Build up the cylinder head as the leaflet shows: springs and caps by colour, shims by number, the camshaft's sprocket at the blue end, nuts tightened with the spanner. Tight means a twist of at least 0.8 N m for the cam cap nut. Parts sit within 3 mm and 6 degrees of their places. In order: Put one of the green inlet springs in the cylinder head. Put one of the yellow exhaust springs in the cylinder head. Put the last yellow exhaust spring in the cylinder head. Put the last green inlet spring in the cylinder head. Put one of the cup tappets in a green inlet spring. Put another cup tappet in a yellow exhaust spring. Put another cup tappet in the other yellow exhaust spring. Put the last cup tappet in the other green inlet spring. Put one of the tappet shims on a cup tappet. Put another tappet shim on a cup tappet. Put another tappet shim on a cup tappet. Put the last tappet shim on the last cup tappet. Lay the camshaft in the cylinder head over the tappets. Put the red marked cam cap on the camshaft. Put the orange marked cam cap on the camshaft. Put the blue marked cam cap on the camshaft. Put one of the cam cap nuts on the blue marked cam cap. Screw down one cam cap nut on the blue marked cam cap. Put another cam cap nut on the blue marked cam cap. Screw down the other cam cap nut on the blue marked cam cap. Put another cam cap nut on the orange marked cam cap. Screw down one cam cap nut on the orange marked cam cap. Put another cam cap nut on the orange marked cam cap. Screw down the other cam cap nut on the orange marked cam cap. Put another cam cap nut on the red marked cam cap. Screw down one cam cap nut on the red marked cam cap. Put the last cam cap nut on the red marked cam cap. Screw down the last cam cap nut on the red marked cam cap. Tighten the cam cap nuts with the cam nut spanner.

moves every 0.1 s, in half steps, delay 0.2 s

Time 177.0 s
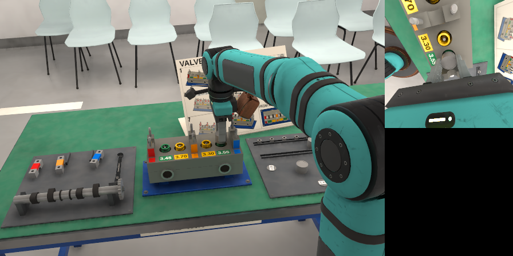C533 R516653468500600500490500599034

R500518498
R502516498
hold
hold
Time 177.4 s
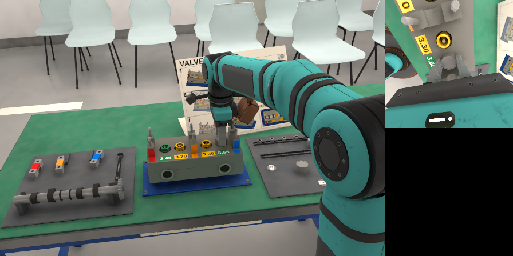C533 R516656468500600500490500599034

R500500498
hold
hold
R500498498
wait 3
R502498498500500500512
hold
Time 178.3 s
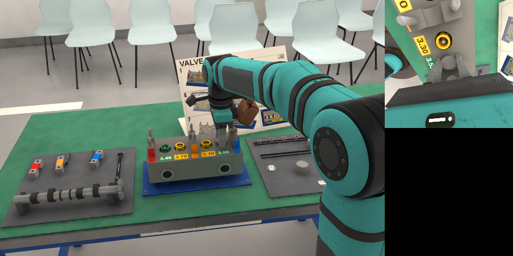C533 R516657468500600500490500599034

hold
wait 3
R500474498
R504448498
R517414496
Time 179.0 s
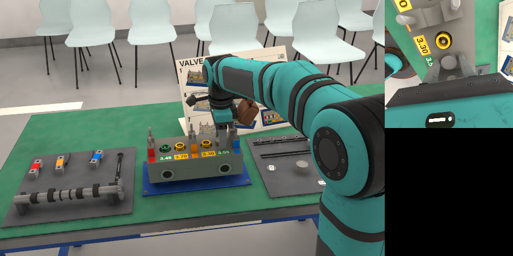C533 R516657468500600500490500599046

R535398496
R567412491
R600446488
R628492487
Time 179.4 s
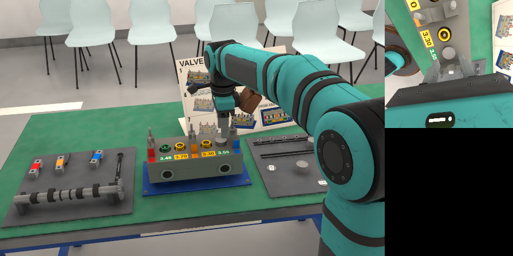C533 R519642468500600500490500599046

R642530485
R646556485
R645572483
R638582484
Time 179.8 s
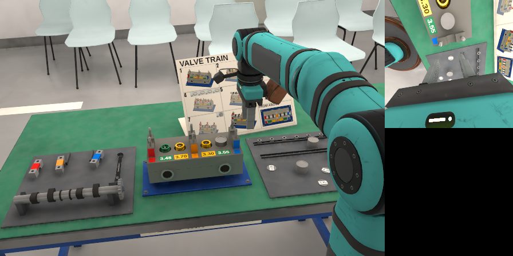C533 R542642466499600500490500599046

R632588486
R618590486
R600588488
R567574491
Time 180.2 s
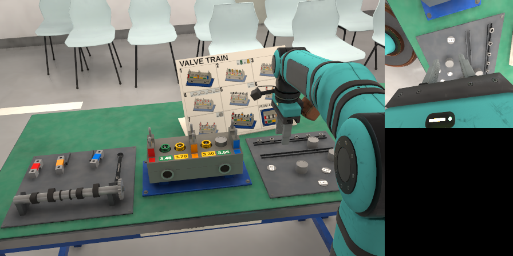C533 R566656463499600500490500599046

R537556494
R514530497
R504512498
hold
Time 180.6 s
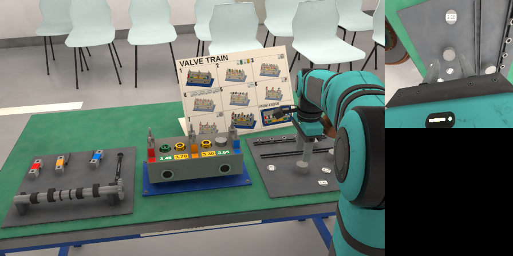C533 R577669462499600500490500599046

hold
hold
R498514500
R498528500
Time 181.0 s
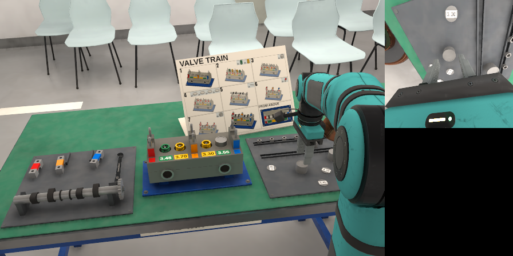C533 R578670462500600500490500599046

R498540500
R500538498
R500530498
R500520498
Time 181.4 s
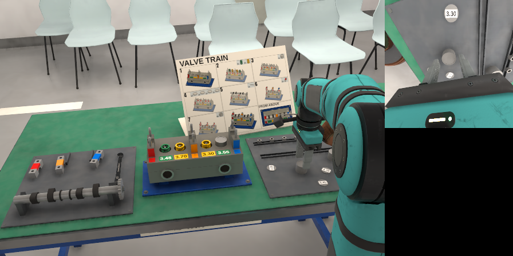C533 R578676462500600500490500599046

hold
R498502498
hold
hold
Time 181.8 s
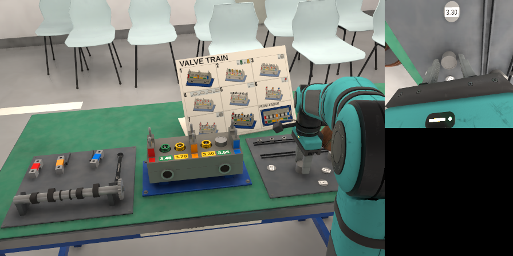C533 R578679462500600500490500599046

hold
R500498498500500500460
R500498498500500500460
R500498500500500500461
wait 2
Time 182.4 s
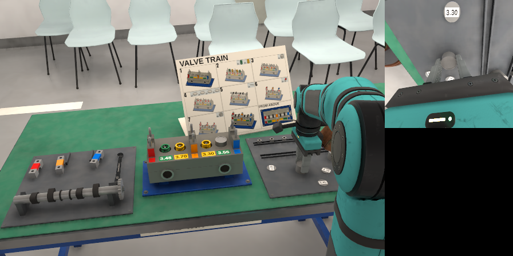C533 R578679462500600500490500599034

R500498498
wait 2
R498476498
R492452499
R472422499
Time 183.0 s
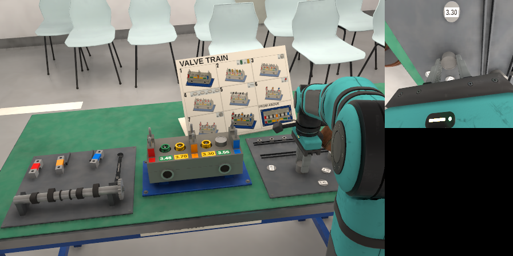C533 R578678462500600500490500599034

R448404501
R421394504
R403394504
R391400505
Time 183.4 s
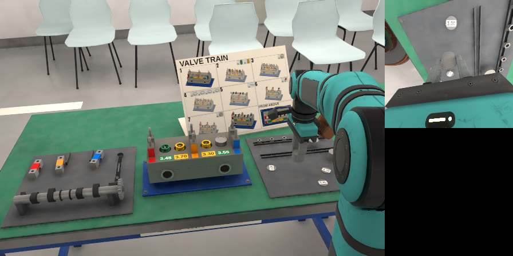C533 R570663463501600500490500599034

R383406506
R379412508
R377416507
R373422507
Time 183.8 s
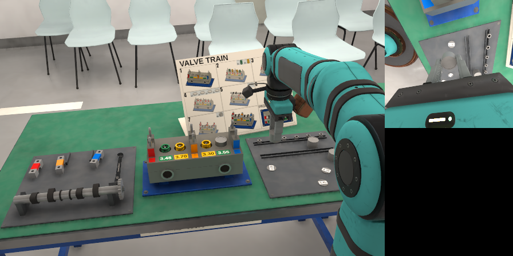C533 R550646464501600500490500599034

R369430506
R365446506
R367466506
R379502506
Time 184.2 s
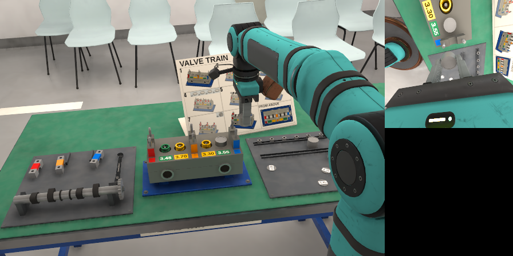C533 R527633466501600500490500599034

R397540505
R427572504
R456588501
R480578500
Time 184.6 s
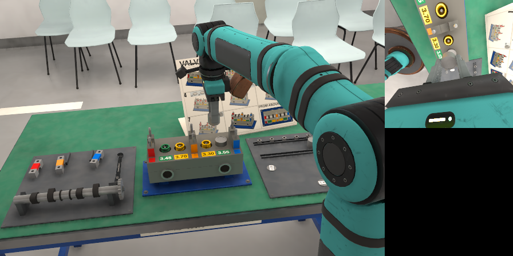C533 R507638467501600500490500599034

R492556499
R498526498
hold
hold
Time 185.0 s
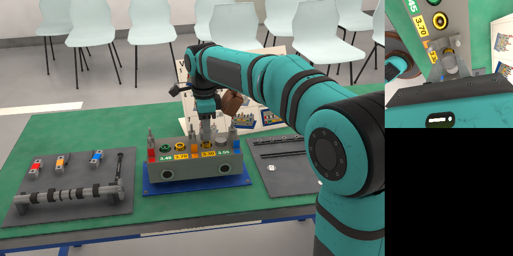C533 R504649467500600500490500599034

R502498498
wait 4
R502496498
hold
hold
R502506498
R502514496
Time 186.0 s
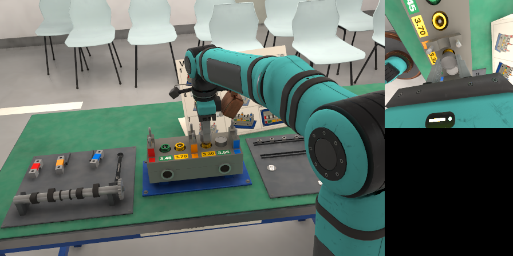C533 R504650467500600500490500599034

R502520496
R502518498
R500518498
R500518498
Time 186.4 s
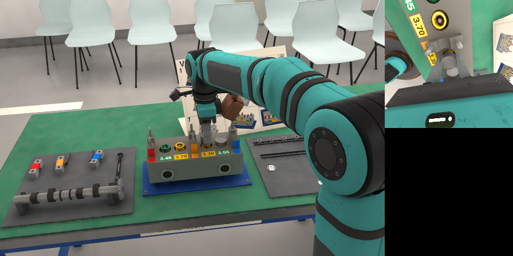C533 R505653467500600500490500599034

R500518498
R502516498
hold
hold
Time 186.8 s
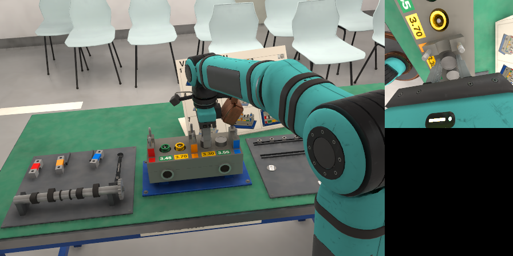C533 R504656467500600500490500599034

hold
R502498498500500500512
hold
hold
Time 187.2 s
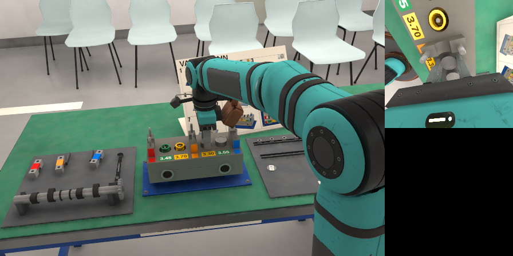C533 R505657467500600500490500599039

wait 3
R502474498
R504448498
R518416504
R539402510
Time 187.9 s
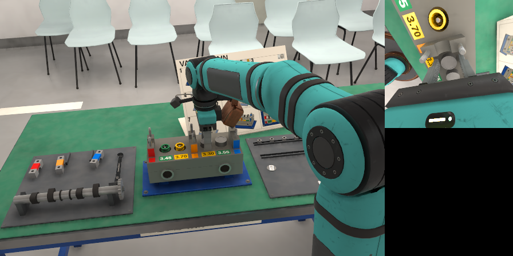C533 R505655467500600500490500599046

R572412522
R604436529500500500495
R631472538
R644500541
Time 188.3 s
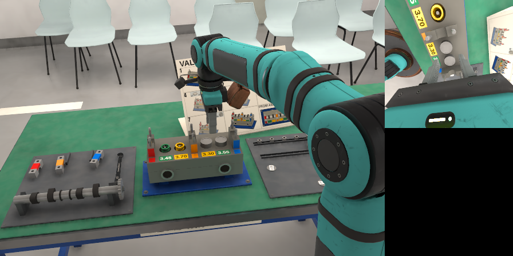C533 R513640469500600500490500599046

R650524544
R650536544
R648546544
R646552542
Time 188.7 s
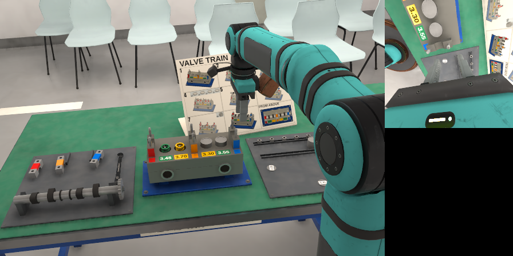C533 R538640477499600500490500599041

R646558542
R644560541
R642564541
R637568539
